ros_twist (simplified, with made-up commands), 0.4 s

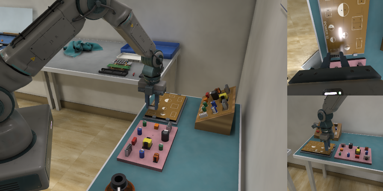R 582 195 60, 0 0 -100, 79 -61 0, 29. Camera 307 -649 616, 24 84 -49, 96 -28 -2

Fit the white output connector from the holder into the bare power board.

twist: {linear: {x: 0.000, y: 0.005, z: -0.005}, angular: {x: 0.00, y: 0.00, z: 0.05}}
gripper: {position: 0.000}
